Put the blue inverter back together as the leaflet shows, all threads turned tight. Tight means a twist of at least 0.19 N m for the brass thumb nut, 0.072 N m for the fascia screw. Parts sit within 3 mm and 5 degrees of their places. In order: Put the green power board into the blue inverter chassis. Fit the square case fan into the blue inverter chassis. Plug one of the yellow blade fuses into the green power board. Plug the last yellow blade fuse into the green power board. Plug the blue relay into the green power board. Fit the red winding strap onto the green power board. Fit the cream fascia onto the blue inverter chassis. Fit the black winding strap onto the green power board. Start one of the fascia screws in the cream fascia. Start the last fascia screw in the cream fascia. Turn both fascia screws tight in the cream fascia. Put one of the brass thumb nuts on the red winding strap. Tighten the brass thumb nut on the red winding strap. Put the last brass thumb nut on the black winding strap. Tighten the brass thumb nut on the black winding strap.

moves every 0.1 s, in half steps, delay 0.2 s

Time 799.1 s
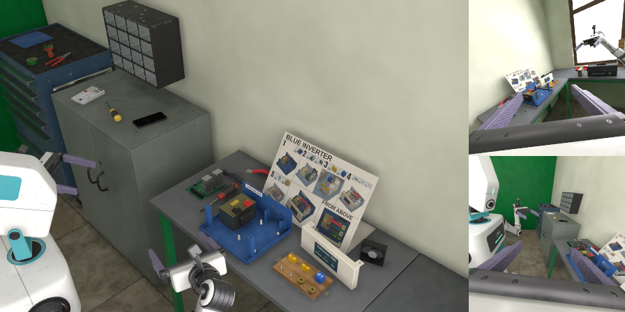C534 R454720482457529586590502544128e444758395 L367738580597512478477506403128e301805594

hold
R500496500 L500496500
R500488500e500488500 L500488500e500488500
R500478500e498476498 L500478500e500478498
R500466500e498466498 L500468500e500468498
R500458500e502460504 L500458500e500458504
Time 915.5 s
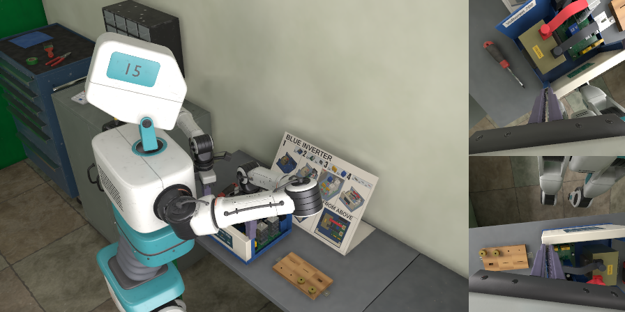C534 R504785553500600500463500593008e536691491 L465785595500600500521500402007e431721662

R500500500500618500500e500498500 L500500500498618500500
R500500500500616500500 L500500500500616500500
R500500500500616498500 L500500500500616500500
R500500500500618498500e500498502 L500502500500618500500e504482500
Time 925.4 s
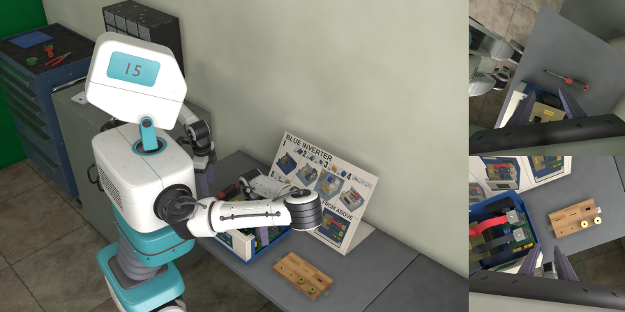C534 R515784546514599509531505405037e534689478 L466778615507599508523491597072e418706668

R555532456488434493500e479546430 L469484596509478489500
R554530454486432497500 L461486591509480489500
R552530454484432501500e481522458 L457486587509482489500
R549530456484436505500e486522471 L458486577509482489500
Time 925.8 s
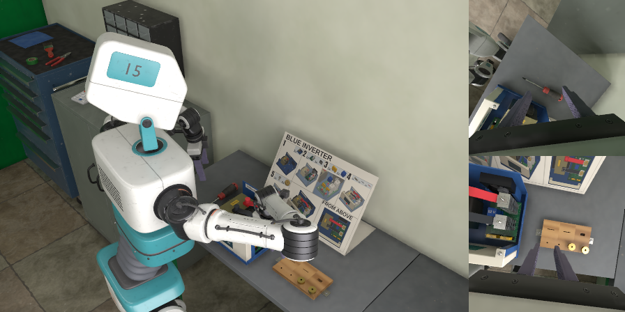C534 R528790537515598511573497432037e530698461 L460775637513598516505483598080e395705672

R545528457485440509500e491514483 L461488567507484490500
R539524463487448511500 L464490557507486492500
R530520470489458509500 L468492548506488494500
R524516478491468507500 L473494536504492496500
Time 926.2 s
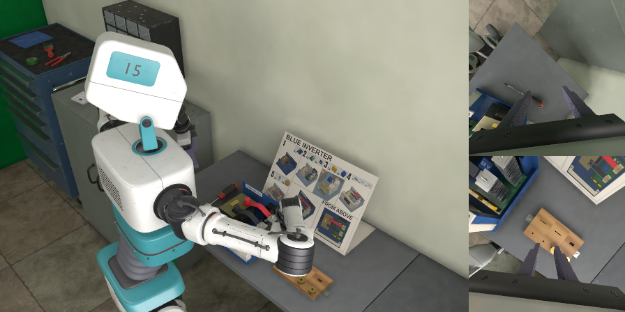C534 R538797527506600506596496473037e527702454 L451772653519595523491478597080e371706668

R517510483494478506500 L480494527502494496500
R511504491496486502500 L489496517
R504502496 L495500508502498500500
hold
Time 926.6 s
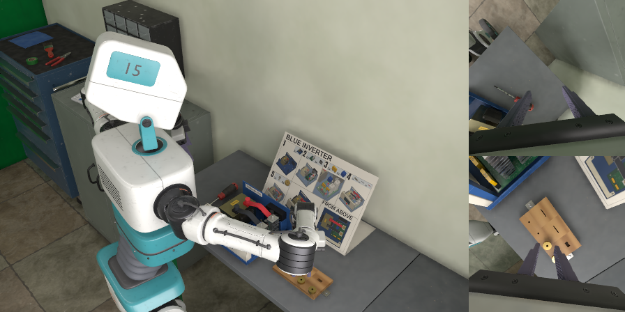C534 R543800522500600501600500495037e528703455 L445771660521594527485476596080e360707664

L500500498500500500500
hold
hold
R500518500
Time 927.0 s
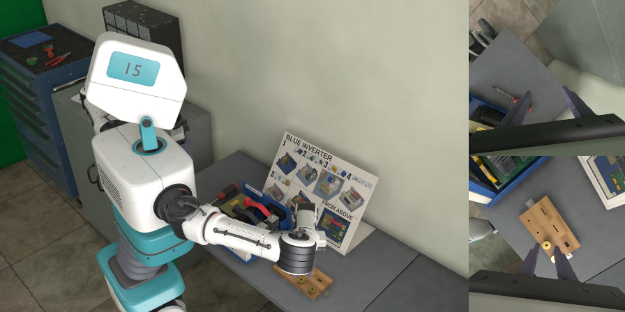C534 R543800522500600500600500496037e528703455 L445771661520594527484476596080e359707663

R498536500
R498534500
R500522502
R500512500
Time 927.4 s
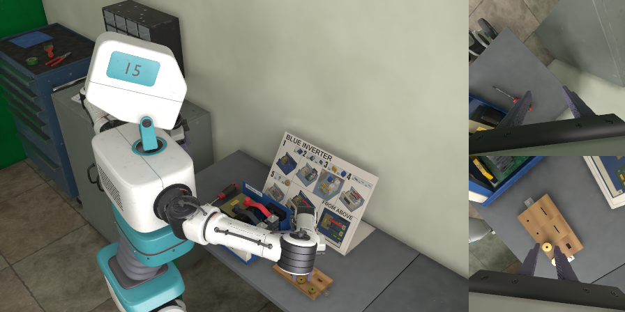C534 R543805522500600500600500496037e529704456 L445771661520594527484476596080e359707663

R500504500
hold
R500500500500500500463
hold
hold
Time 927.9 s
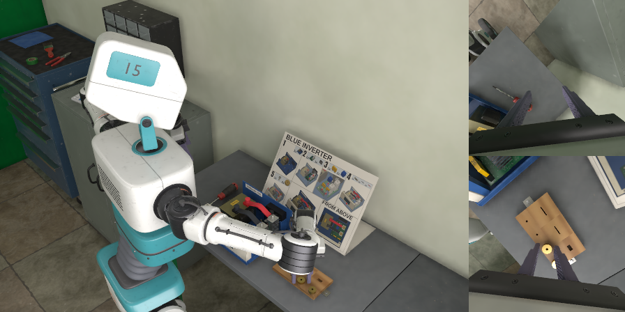C534 R543807522500600500600500496037e529705457 L445771661520594527484476596080e359707663

hold
hold
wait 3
R500484502500492500500
R497470508500480500500
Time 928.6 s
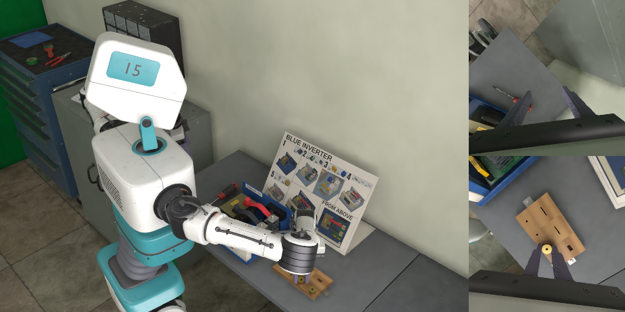C534 R543807522500600500600500496025e529705457 L445771661520594527484476596080e359707663

R492466527500464500500
R484468547500448500500
R479470561498438500500
R477470568500432500500
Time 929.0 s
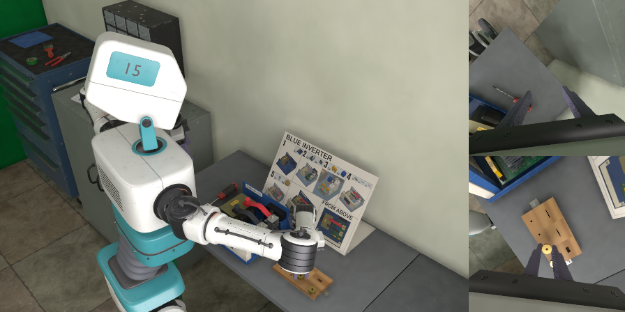C534 R542802525500600500599500512025e529703458 L445770661520594527484476596080e359707663

R477468572500430502500
R477468570500430502500e519480566
R477468570500430500500e515478565
R477468572502428500500e512482561
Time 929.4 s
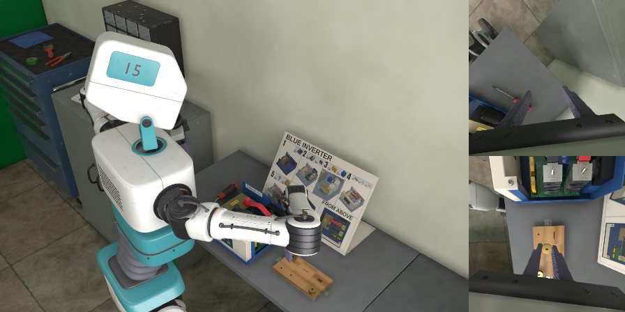C534 R537795539500600500581500559025e534701470 L445770661520594527484476596080e359707663

R477468572502428500500
R477470570500430500500
R477470570500430500500
R477470570500430500500
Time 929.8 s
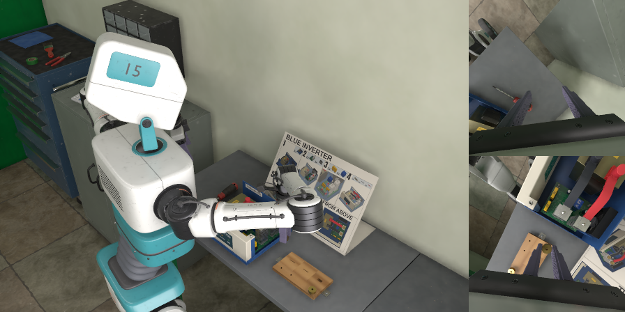C534 R532788555500600500538500593025e537696485 L445770661520594527484476596080e359707663

R479470567502432500500
R479474561502438500500
R484486551500448500500e494494550
R487500537500458500500e495500540
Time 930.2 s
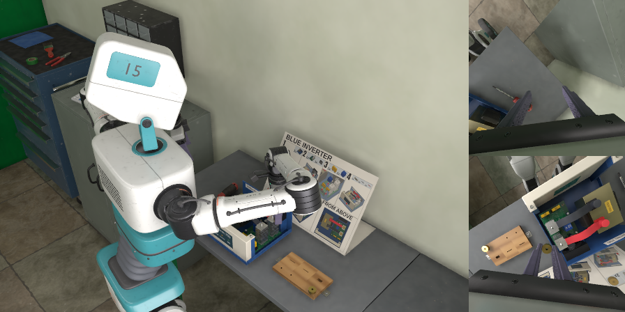C534 R527781571500600500485500599025e537695499 L445771661520594527484476596080e359707663

R495510520502474500500e496502522
R498516506502488500500e499506508 L500500500
R500510500e502510500
Re500504502
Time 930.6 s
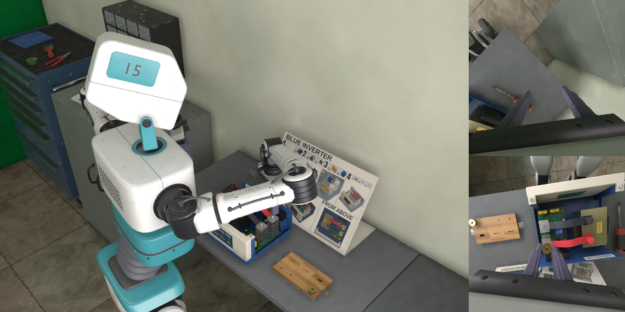C534 R524781579500600500455500589025e536694507 L445771661520594527484476596080e359707663

hold
hold
R500506500
R502512500
